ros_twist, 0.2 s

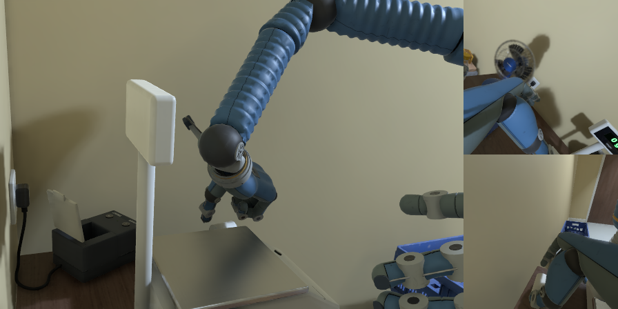R 578 -541 83, 9 -52 -85, -99 -16 -1, 49, tips 26 23 198, 26 127 200, 11 70 120, -18 64 107. L 627 45 304, 57 -76 -32, -77 -63 12, 154, tips 26 17 196, 37 -167 199, 7 -168 200, -22 -169 194. Camera 1000 355 506, -41 -87 -27, -91 41 8

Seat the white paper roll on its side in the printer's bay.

right_twist: {linear: {x: 0.002, y: 0.000, z: -0.051}, angular: {x: 0.00, y: 0.00, z: 0.00}}
right_gripper: {position: 0.045}
right_thumb: {thumb_x: 0.000, thumb_y: 0.006, thumb_z: 0.000}
right_index: {index_x: 0.000, index_y: -0.011, index_z: 0.000}
right_middle: {middle_x: -0.005, middle_y: 0.001, middle_z: 0.002}
right_ring: {ring_x: 0.000, ring_y: 0.000, ring_z: -0.008}
left_twist: {linear: {x: 0.000, y: 0.000, z: 0.000}, angular: {x: 0.00, y: 0.00, z: 0.00}}
left_gripper: {position: 0.154}
left_thumb: {thumb_x: 0.000, thumb_y: 0.000, thumb_z: 0.000}
left_index: {index_x: 0.000, index_y: 0.000, index_z: 0.000}
left_middle: {middle_x: 0.000, middle_y: 0.000, middle_z: 0.000}
left_ring: {ring_x: 0.000, ring_y: 0.000, ring_z: 0.000}
